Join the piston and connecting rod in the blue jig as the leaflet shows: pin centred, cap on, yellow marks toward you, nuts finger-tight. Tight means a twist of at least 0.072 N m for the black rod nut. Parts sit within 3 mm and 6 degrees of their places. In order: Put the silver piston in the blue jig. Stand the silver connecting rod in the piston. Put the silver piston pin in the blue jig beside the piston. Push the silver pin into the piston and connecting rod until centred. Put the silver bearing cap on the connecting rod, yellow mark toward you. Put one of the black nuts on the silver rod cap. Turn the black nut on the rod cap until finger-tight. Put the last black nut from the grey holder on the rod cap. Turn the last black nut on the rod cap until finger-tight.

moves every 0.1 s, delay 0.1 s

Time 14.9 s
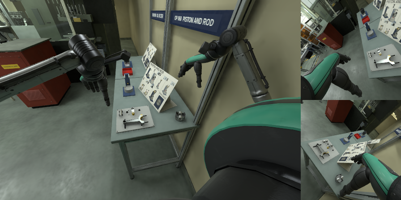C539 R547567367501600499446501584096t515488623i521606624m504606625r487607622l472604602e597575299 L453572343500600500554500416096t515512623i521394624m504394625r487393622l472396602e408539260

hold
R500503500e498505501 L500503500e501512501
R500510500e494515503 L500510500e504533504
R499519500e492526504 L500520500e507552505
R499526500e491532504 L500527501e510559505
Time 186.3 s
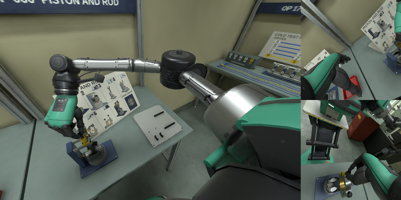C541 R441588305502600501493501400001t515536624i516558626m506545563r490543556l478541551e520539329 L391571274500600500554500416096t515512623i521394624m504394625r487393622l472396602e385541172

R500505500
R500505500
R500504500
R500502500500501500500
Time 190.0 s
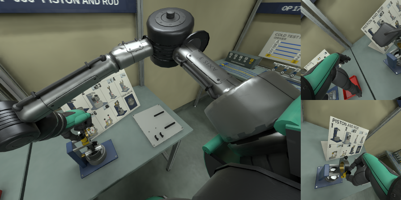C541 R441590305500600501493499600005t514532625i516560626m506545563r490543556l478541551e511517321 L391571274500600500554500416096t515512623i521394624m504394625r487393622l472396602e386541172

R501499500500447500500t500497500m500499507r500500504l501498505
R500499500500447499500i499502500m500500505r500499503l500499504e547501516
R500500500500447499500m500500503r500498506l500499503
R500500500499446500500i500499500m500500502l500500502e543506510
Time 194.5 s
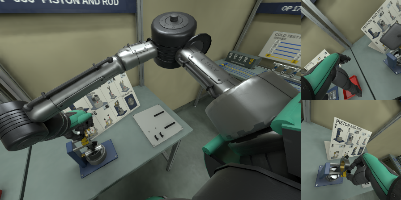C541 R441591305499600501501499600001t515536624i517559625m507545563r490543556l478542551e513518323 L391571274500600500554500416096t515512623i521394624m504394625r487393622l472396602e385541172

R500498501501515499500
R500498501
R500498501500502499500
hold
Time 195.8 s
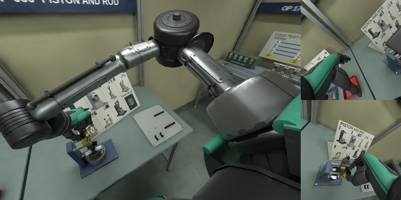C541 R441590305500600501475499597006t515532625i516562625m507545563r489543556l478542551e515518323 L391571274500600500554500416096t515512623i521394624m504394625r487393622l472396602e385541172

R501500500499447499500t500498500m500499504r500499502l500499501
R500500499499446500500i499500500m500498507r500498506l501498505e547504513
R501500499499446500500m500499508r500499504l500498504
R501499500499447500500i499501500m500498504r501497504l501499506
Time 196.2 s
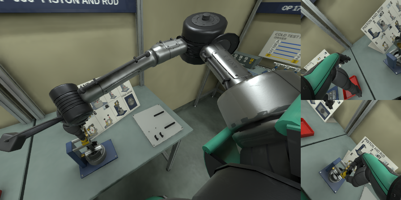C541 R441590305502600500416501555008t515530625i516564625m507543568r490541559l478540554e532518329 L391571274500600500554500416096t515512623i521394624m504394625r487393622l472396602e385541172

R501500500499452500500m500499503r501498504e524502503
R500500500499456501500m499500502l501499504
R499500500499458501500r500500502l500500502
R499501500499459500500m500501502r500500502e503531507
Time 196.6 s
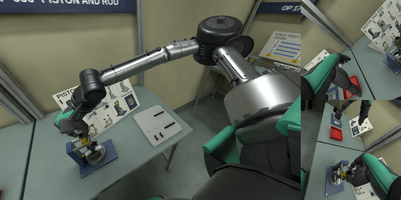C541 R441590305502600501400502493009t515530625i515565625m506542572r491539564l479539559e542520331 L391571274500600500554500416096t515512623i521394624m504394625r487393622l472396602e385541172

R500500500499459500500e494541506
R501500501499455499500m500501502r500501501 Le500500500
R501500500499450499500r499501501
R500502499499447499500
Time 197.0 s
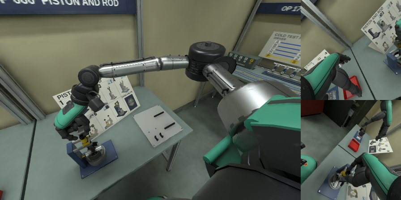C541 R441591305502600501422503438009t515530625i515565625m506543574r491540565l478539559e541533333 L391571274500600500554500416096t515512623i521394624m504394625r487393622l472396602e385540171

R499500499499447500500e459514493
R499500499499457500500
R500501499499469499500
R501500500500483499500
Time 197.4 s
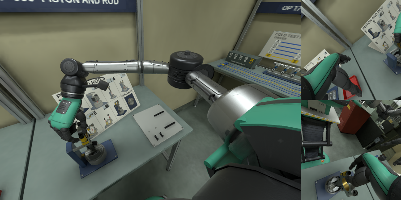C541 R441590304501600500475501403009t515530625i515565625m506544574r490540566l478539559e527540331 L391570274500600500554500416096t515512623i521394624m504394625r487393622l472396602e386541172

R501500500501492499500
R501500500501497500500
R500500500
hold
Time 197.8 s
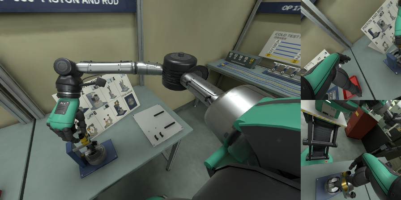C541 R441590304502600501487501401009t515530625i515565625m506544574r490540566l478539559e522540329 L391570274500600500554500416096t515512623i521394624m504394625r487393622l472396602e385541172

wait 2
R500499500500501500500t500505500i500496500
R499499500
R499499500500502500500t499505500i500496500
R500500500500503500500t500505500i501495500
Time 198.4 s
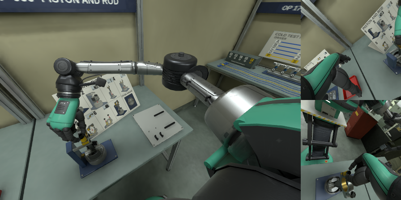C541 R441590304502600501486501401005t515533625i515562625m506544574r490540566l478539559e522540329 L391570274500600500554500416096t515512623i521394624m504394625r487393622l472396602e385541172

R500500500500510500500t500500499
R500500500500520500500t500502499i500499499e517496505
R500500501500536500500t501509497i501494497m500500499r500500499l501500499
R501500501500549500500t502516495i502488496m500500497r500500497l501500497e541487509
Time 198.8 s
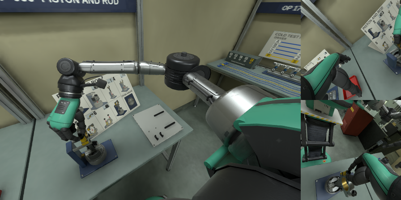C541 R441590304503600501473501404003t515533625i516559626m506544574r490540566l478539559e526540330 L391571274500600500554500416096t515512623i521394624m504394625r487393622l472396602e385541172

R501500500500554501500t502519494i502484495
R501499500500553501500t502517494i502484494m500500497r500500497e535472503
R500499500500549501500m500500497r500500497l501500498 Le500498500
R499499500500546501500m500500497l501500498
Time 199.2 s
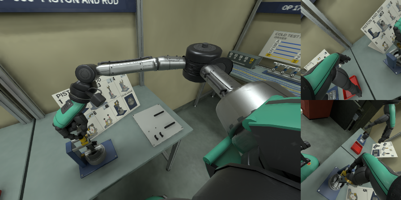C541 R441590305503600500418502443000t515536624i516559625m506544571r490540563l479540557e540533333 L391570274500600500554500416096t515512623i521394624m504394625r487393622l472396602e385541172

R499498499501543501500m500500497r500500497l500500498
R500499499501542501500t503517494m500500497r500501497l500500498e495472493
R500499500500541500500
R500499501500543500500m500500497r500501497l500501498e483484494
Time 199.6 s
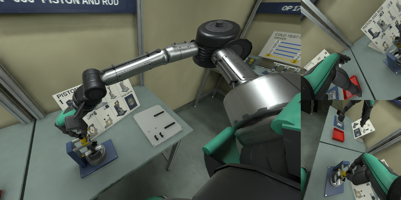C541 R441591305502600500400502501000t515536624i516559625m506544568r490540560l479540554e543520331 L391571274500600500554500416096t515512623i521394624m504394625r487393622l472396602e385541172

R500499501501549500500
R500499500501555500500m500500497r500501498l500501498e461489490
R499498500501559500500
R499498501501560500500e447495482
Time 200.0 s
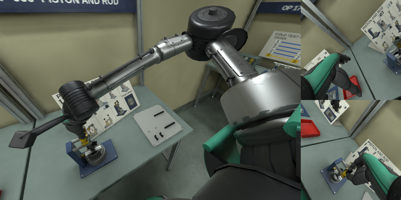C541 R441590305501600499421502562000t515536624i516559625m506544565r490541557l478541552e533515328 L391571274500600500554500416096t515512623i521394624m504394625r487393622l472396602e385541172

R499499501502560499500m500501499r500502499l500501499
R500498501502557499500
R500499500501546499500e463507483
R500499500500532499500
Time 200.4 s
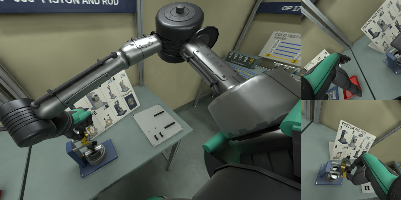C541 R441590305500600500490500599001t515535624i516558625m507545563r490543556l478542551e514515322 L391571274500600500554500416096t515512623i521394624m504394625r487393622l472396602e385541172

R500499501500518499500
R501499501500508499500
hold
hold
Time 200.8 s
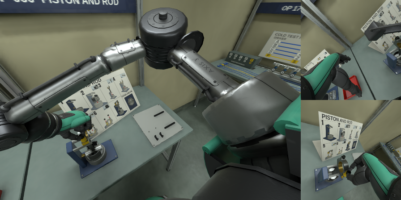C541 R441590305500600501520499598001t514536624i516558625m507545563r490543556l478542550e507517319 L391571274500600500554500416096t515512623i521394624m504394625r487393622l472396602e385541172

hold
R500498501t502509498i501493498
Rt501500500i500499500
R499497501500495500500t500499500i500501500
R500498500500487500500t500499500i500502500
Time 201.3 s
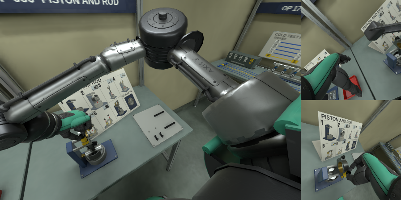C541 R441590305500600501520499598003t514534625i516559625m507545563r490543556l478542550e507517319 L391571274500600500554500416096t515512623i521394624m504394625r487393622l472396602e385541172

R500498500499471499500t501499500i500503500
R501500500499457499500t501498499i500503500e532491514
R501500500499448500500
R501500499500446500500
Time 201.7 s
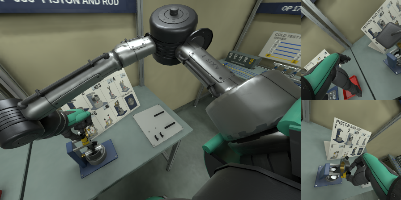C541 R441590306501600500485500599007t514532625i516561625m507545563r490543556l478542550e515515322 L391571274501600500554500416096t515512623i521394624m504394625r487393622l472396602e386541172

R501499499500446500500e546502516
R500500499499447500500i500499500
R500500499499447500500t500498500i499500500m500500502r500499502l500499501e542507511
R501501500499447500500i499501500m500498504r500498504l500499503
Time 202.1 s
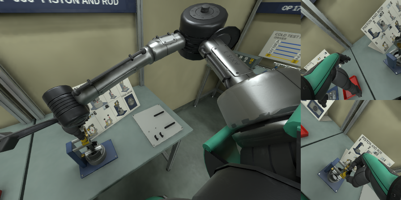C541 R441590305501600500422501563008t515531624i516562625m507545563r490543556l478542550e532515328 L391571274500600500554500416096t515512623i521394624m504394625r487393622l472396602e385541172

R501500500499452500500m500499508r500497505l501498506e525504504
R500500500499457500500i500501500m500499504r500499506l501499504
R499499500499460500500i500501500m500500503
R499499500498460501500m500500502r500500502l500500502e505536509
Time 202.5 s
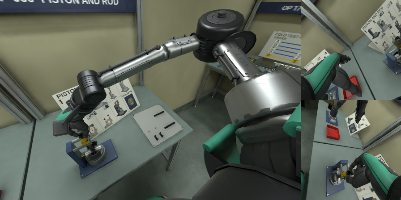C541 R441590305503600501400503501010t514529624i515563625m507544569r490540561l478540555e542517330 L391571274500600500554500416096t515512623i521394624m504394625r487393622l472396602e385541172

R500500500498459500500r500500502e498550509
R501501501499455500500m500500502
R501502501499451500500m500500502r500500502l500500502
R500500500499448500500m499500502r500500502
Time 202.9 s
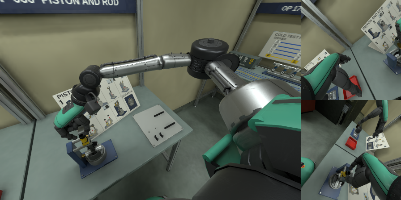C541 R441590305503600500416502446010t515529624i515564625m507543571r490541564l478540557e541533333 L391571274500600500554500416096t515512623i521394624m504394625r487393622l472396602e385541172

R499501499499447499500m499500502
R499500498499455499500m500500502l501499501
R500500499499467499500
R501500500500481500500
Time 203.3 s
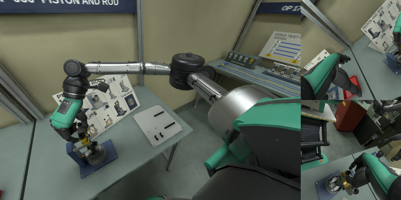C541 R441591305502600500469501405010t515529624i515565625m506543573r490541566l478540559e527541331 L391571274500600500554500416096t515512623i521394624m504394625r487393622l472396602e385541172

R501500500501491500500
hold
hold
hold
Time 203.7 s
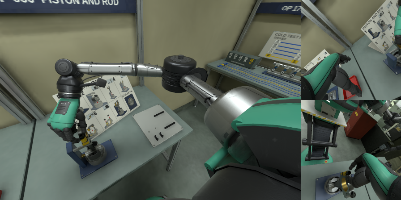C541 R441591305502600500487501401010t515529624i515565625m507543574r490541566l479539560e522542329 L391571274500600500554500416096t515512623i521394624m504394625r487393622l472396602e385541172

R500500500500499500500
R500500499t500504500i500496500
R500500499500500500500
R500500500500503500500i500496500
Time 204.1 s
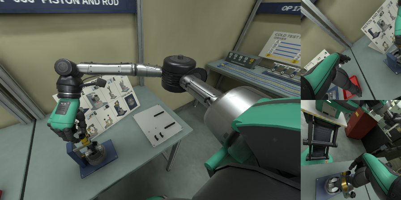C541 R441591304502600500487501401008t515531624i515563625m507543574r490541566l479539560e522542329 L391571274500600500554500416096t515512623i521394624m504394625r487393622l472396602e385541172

R500500500500510500500t500503500i500496500e510496503
R500500500501520500500t500503500i500496500
R500499500501536500500t500503500i500496500
R501500500501549501500t501502499e543490510
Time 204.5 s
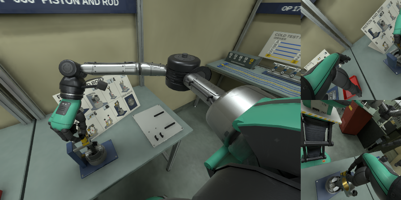C541 R441591305503600501469502405003t514533624i516559626m507543574r490541566l479539560e526541330 L391571274500600500554500416096t515512623i521394624m504394625r487393622l472396602e385541172

R501500501500555501500t502508498i502491497m500500498r500500498l500500498
R501500500500554501500t503515495i503486494m500500497r500500497e534472503
R500498500500549502500t503516494i503484493m500500497l501500497
R500498500500544502500t502517494m500500497r500500497
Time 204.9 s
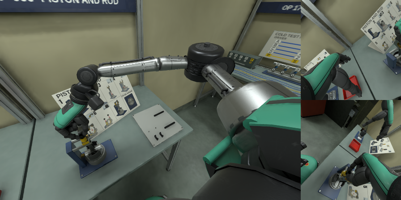C541 R441591305503600500413503450002t514534624i517557625m507543572r491540564l479539558e540535333 L391571274500600500554500416096t515512623i521394624m504394625r487393622l472396602e385541172

R500499499500542501500m500500497r500500497l501501497e504468495
R500499499501542500500m500500497
R500499499501543500500t503516495m500500497r499500497l500500498
R500498500501545501500t504516495m500500497r499500497l500500498e482486495
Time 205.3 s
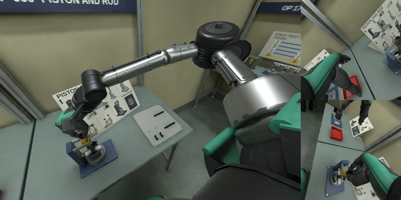C541 R441591305502600500400502507001t513535623i516557625m507543568r491540561l479540555e543522331 L391571274500600500554499416096t515512623i521394624m504394625r487393622l472396602e385540172

R500498500501551501500
R500498500501556501500i502484494m500500497r500501497l500501498e459489490
R499498500502559501500
R499498500502560500500
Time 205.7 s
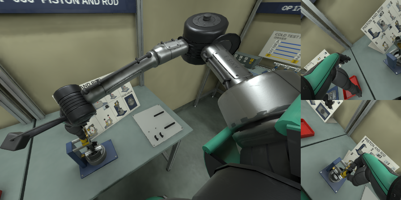C541 R441591305500600499429501570001t514535624i516558625m507544565r490541558l479540552e533518329 L391571274500600500554500416096t515512623i521394624m504394625r487393622l472396602e385540172

R500498500501560499500m500501498r500501499l500501499e446502480
R500498500501557499500
R500498500502544499500
R500498499501530499500r500502499
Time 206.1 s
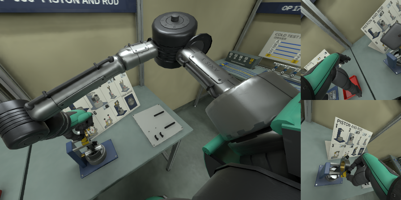C541 R441590305500600500500500600001t515535624i516557625m507545563r490542556l478541551e514518323 L391571274500600500554500416096t515512623i521394624m504394625r487393622l472396602e385541172

R501498500501516500500
R501499500500507500500
hold
hold
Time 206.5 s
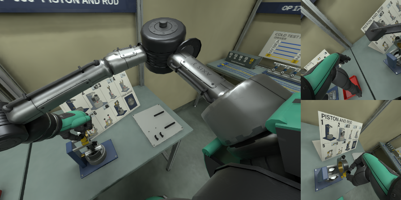C541 R441590305500600501520499598001t515535624i516557625m507545563r490543556l478541551e508521320 L391571274500600500554500416096t515512623i521394624m504394625r487393622l472396602e385541172

hold
hold
R500498500
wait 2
R500497500t502511497i502489496
Rt501503499i501497499
R500497500500495500500t500499500i500501500e503494500
